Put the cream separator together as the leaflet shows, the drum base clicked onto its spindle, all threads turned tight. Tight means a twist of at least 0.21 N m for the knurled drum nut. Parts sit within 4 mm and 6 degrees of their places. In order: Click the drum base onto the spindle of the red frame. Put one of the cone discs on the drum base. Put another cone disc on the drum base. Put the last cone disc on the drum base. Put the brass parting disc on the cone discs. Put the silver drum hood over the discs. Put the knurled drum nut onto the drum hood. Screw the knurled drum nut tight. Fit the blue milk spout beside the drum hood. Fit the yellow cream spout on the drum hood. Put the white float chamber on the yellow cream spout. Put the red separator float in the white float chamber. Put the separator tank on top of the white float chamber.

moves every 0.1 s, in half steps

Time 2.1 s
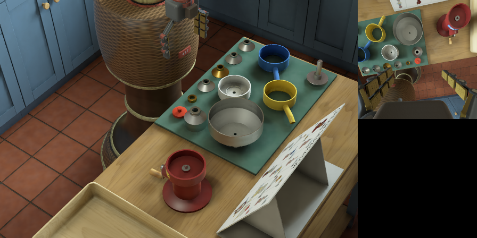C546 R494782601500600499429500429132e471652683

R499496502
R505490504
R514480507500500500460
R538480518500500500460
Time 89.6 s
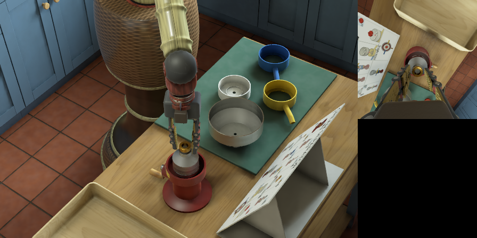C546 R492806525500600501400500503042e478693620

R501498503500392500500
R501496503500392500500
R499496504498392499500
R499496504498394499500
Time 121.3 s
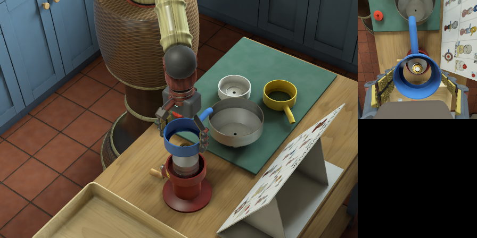C546 R492801525500600500581500441111e477691621

R499496502
hold
R501494504
hold
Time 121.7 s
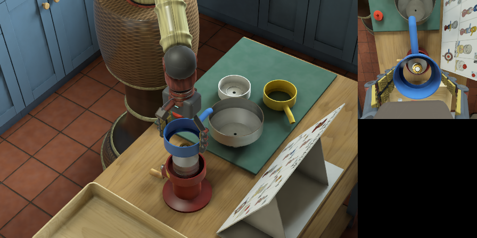C546 R492801524500600500580500441111e477691621

hold
R501496504
hold
R501504504
R501518503501498498500
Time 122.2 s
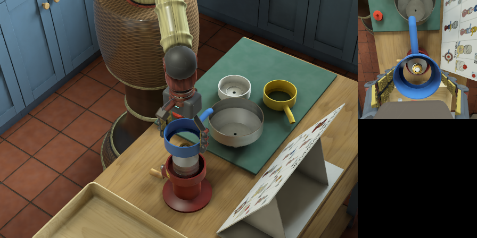C546 R492803525500600500581500441111e478692621

R501536503
R501548503501500498500
R501554504
R498554506
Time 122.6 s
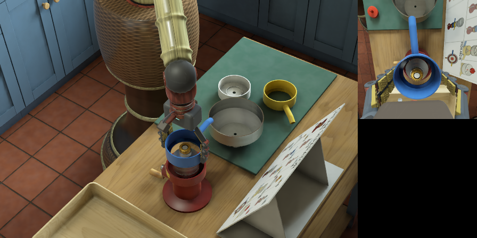C546 R492814524501600501581500441111e478697618

R498548506
R501542504
R501532503
R501522503
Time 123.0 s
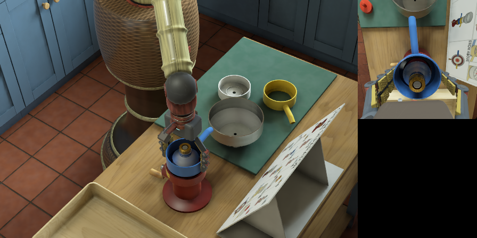C546 R492823525501600501581500441111e478701615

R499512504
R499504504
R499500504500500500515
hold
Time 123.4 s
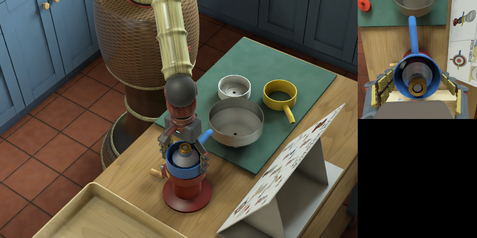C546 R492825525501600501581500441111e478703615

Re503502491
R501496503
hold
hold
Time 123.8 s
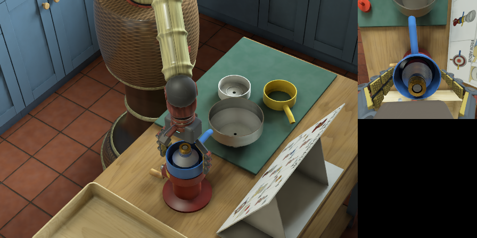C546 R492825525501600501581500441126e478702614

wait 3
R501480504498506499500
R501462504498512499500
R502434507500520500500
R507418511502526501500
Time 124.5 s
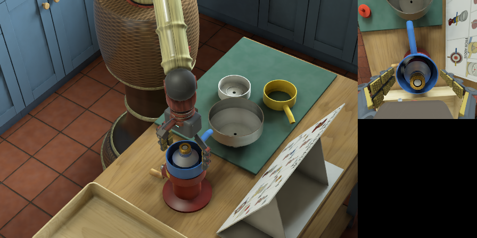C546 R492818525502600501576499435126e478698617

R517402519499532502500
R525398530499536502506
R537406545502536501500
R547420557502536501500
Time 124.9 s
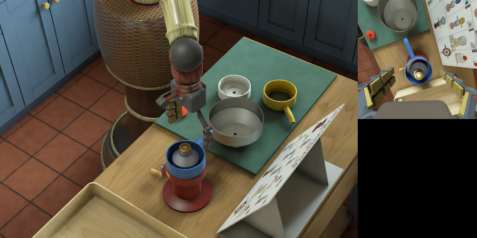C546 R498798531501600500557499418126e480686626

R558442570502536501500
R566458577502538501500
R570480583502538501500
R571494585502536501500
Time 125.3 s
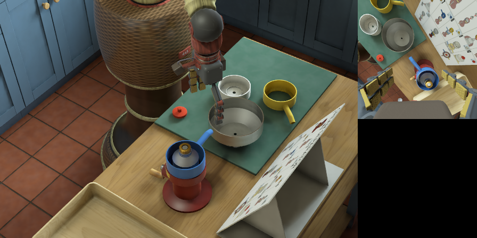C546 R511789546501600499532499405132e484675638

R571510585502536501500
R570516583502536501500
R568526582502536501500
R566530581502536501500
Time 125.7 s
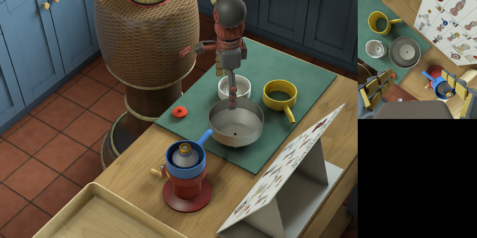C546 R526794563500600500505500400132e491671647

R566534581501536498500
R565540579501536498500
R564542576500536500500
R562546576502536501500
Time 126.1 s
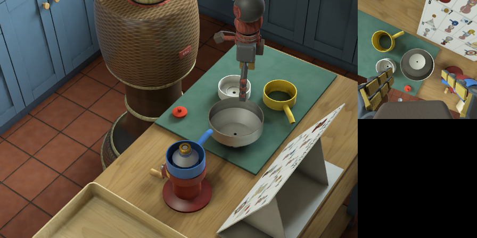C546 R540802579499600500478499402132e497671652

R563548574501536498500
R561552573501536498500
R559554572501536498500
R558558570500536500500
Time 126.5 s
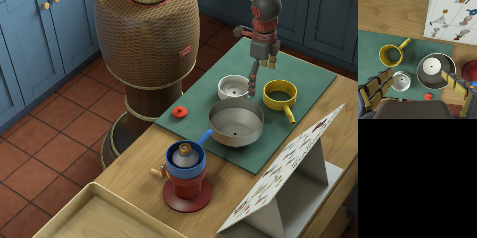C546 R554814594499600500453500412132e506674656

R557560567500538500500
R555562567501538498500
R553564564501536498500
R550566561501536498500
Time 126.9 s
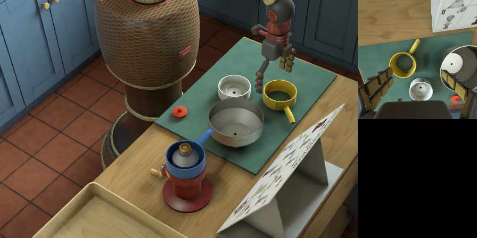C546 R566828608499600500430499428132e517680658

R544564554501532498500
R536558547501528498500
R525544532501522498500
R513530517501514498500
